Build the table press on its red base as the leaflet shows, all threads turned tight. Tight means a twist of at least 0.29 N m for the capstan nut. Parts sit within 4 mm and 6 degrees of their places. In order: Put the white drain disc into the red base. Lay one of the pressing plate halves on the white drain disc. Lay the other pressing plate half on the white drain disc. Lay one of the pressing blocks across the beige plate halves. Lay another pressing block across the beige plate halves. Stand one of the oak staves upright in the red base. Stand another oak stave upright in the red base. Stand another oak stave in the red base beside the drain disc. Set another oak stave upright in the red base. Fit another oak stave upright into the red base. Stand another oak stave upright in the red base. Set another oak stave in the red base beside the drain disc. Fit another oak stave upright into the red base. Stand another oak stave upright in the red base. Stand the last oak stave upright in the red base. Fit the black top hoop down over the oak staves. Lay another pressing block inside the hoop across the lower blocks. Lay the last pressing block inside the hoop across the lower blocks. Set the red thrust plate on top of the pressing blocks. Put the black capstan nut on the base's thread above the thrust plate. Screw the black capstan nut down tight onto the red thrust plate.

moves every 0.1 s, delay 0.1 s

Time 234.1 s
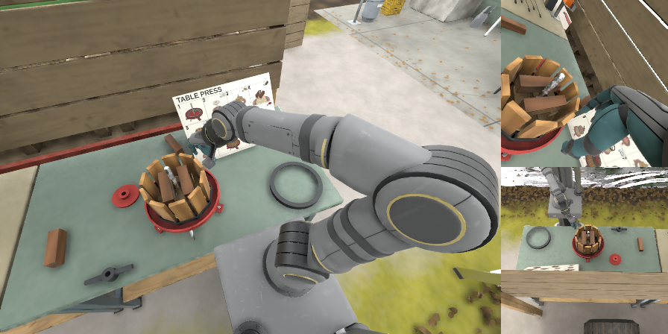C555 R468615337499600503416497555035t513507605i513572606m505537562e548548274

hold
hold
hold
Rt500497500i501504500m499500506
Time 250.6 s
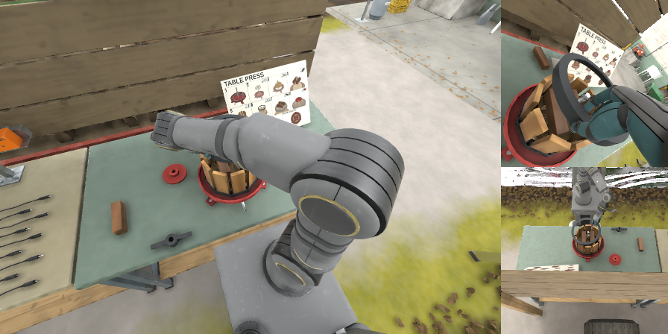C555 R471619341496600497546504589000t515533604i518547601m503543599e525545276

R500519500
R502515500
R502508500
hold
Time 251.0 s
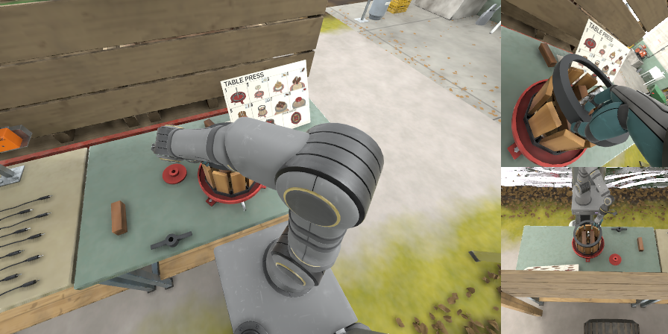C555 R469627341496600497545504589000t515533604i518547601m503543599e521546278

hold
hold
R501497501503500499500
R501498501
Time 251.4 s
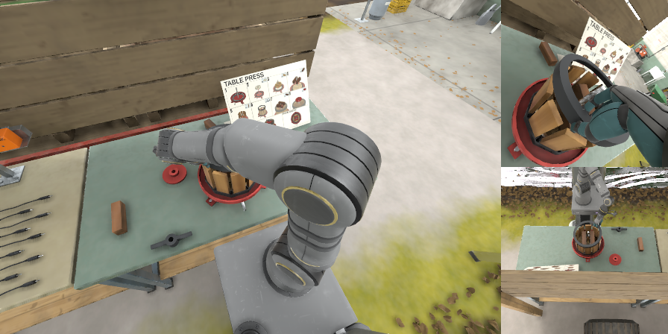C555 R469628341496600497545504589000t516533604i518548602m503543599e521546278

R500502500504500499500
R499507500504500499500
R498510499
R498510499503500498500
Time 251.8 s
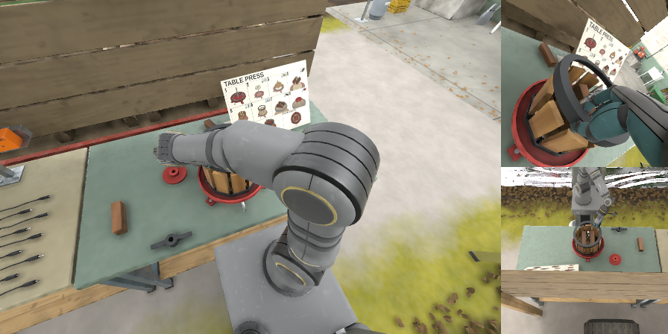C555 R469629341496600500545502589000t516533604i518547602m503543599e521546279

R499509498
R500507498
R500507499503500499500
R500506499
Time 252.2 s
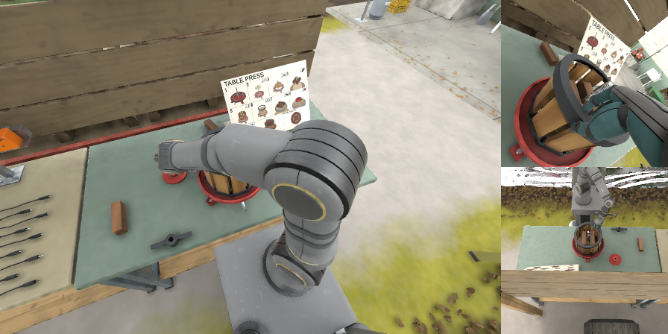C555 R468633340496600501545501589000t516533604i518547601m503543599e519546280

R500505500503500498500
R501504500503500498500
hold
hold
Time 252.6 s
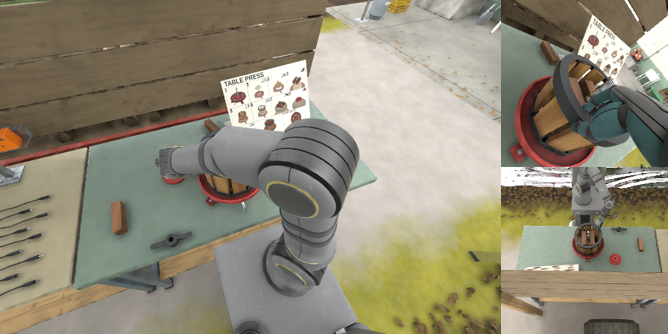C555 R468636340497600502545499589000t516533604i518547601m503543599e517547281

hold
Rt499516493i500497498m499505504
Rt496496500i500509499m498513503
Rt496493500i498509499m500513503
Rt495489500i497509498m502512500
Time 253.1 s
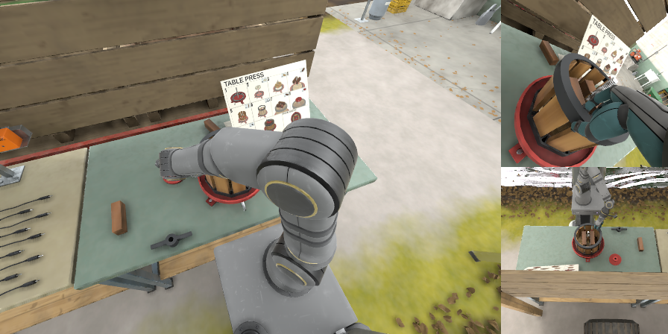C555 R468637340497600503545498589003t515534604i519552602m502548602e517547281

Rt497493501i496509498m500514501
Rt500500501i499512499m499514500
R500502501499500501500t500505500i501507503m499509502
Ri503498503m501501502
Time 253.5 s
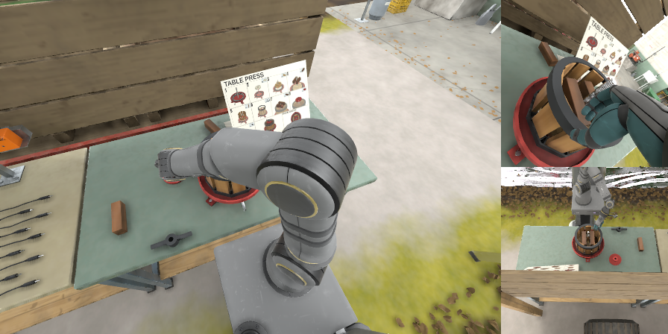C555 R468636340498600504545497589027t511525605i515564600m502565602e517547281

R501501501i502494503m501497502
Rt500504499i501498502m501496501
Rt500502500i500501502
hold
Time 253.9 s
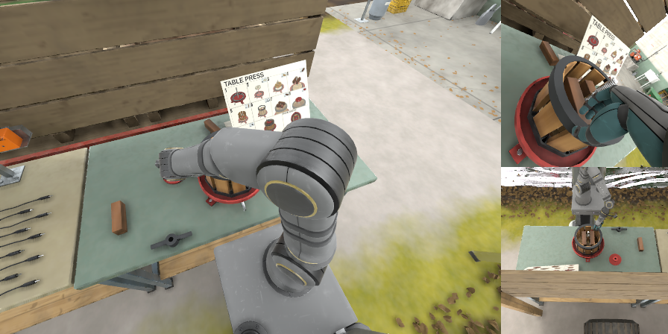C555 R468637340497600503545498589021t511531604i518564604m503565605e517547281

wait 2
R500493500
R500486499
R500476497500501500500
R502470494500504499500i500499500
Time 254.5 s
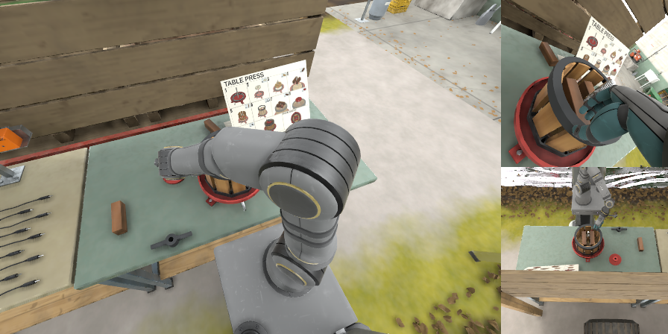C555 R468634340497600503545498589021t511531604i518565605m503565605e518546280

R505467487500508497500
R509467480500513496500
R511468473500518495500
R512470471500520494500
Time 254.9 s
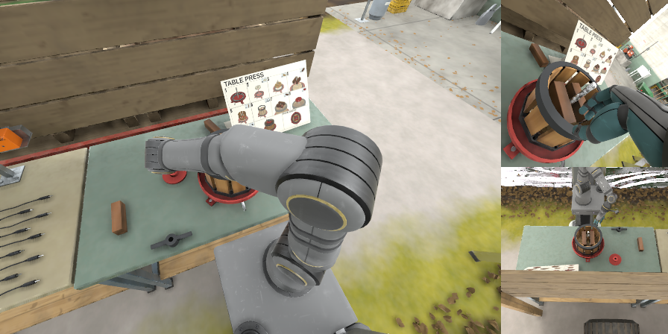C555 R469623335500600504553497585020t511531604i517564605m503565605e522546277

R511474473499518494500
R509480479499514495500
R506488488499508497500
hold
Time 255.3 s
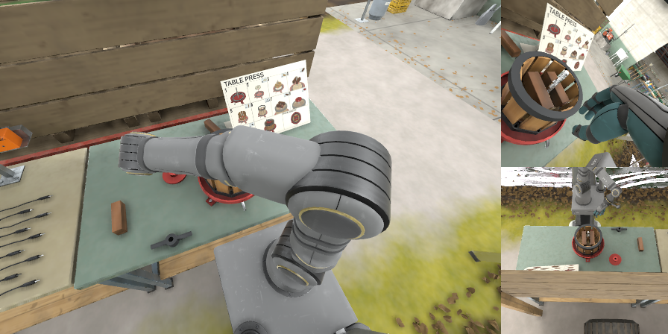C555 R474613325507600503570493571020t511531604i517564605m503565605e524545275

hold
hold
hold
hold
R501501512500495500500t501484500i503499500m502498500
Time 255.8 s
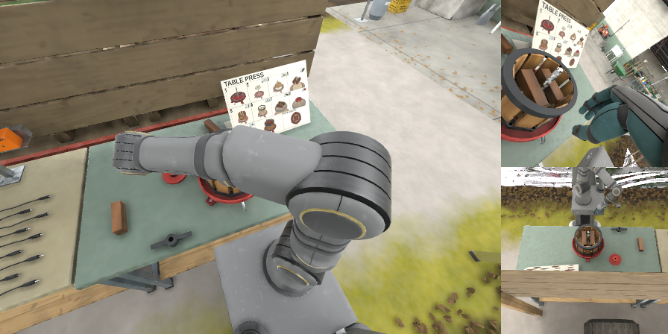C555 R474612324508600502572492569020t511531604i517564605m503565605e523545275

R500501524500488501500t501481500i503502500m502502500
R500503535500482501500i502502500
R500503541499479502500
R500505543499478502500
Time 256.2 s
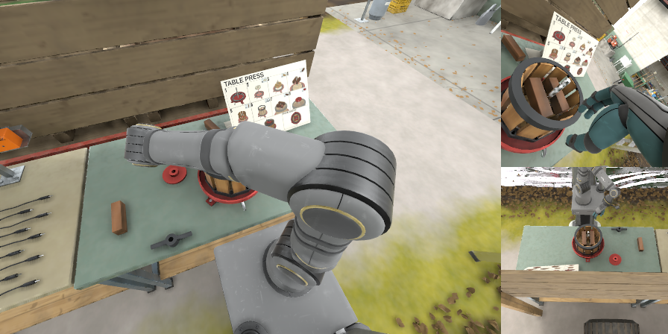C555 R474613333507600503560493580038t512514604i520566605m505566605e524545275

R500505544499477502500
R500507543500477502500
R500508543500477501500
R500510543499477501500
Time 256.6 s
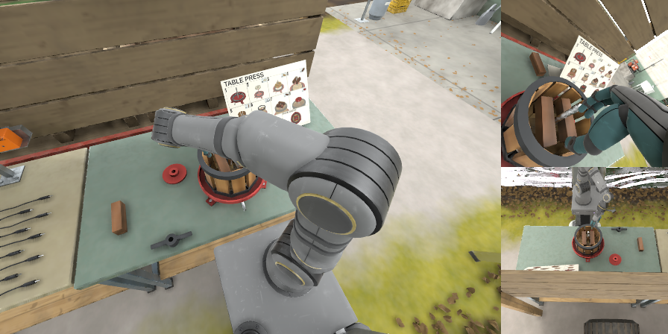C555 R473615348504600503535495593041t512513604i520566605m505566605e525545276

R499511543499477501500
R499512543499477502500
R499513542499477502500
R500515541499477502500
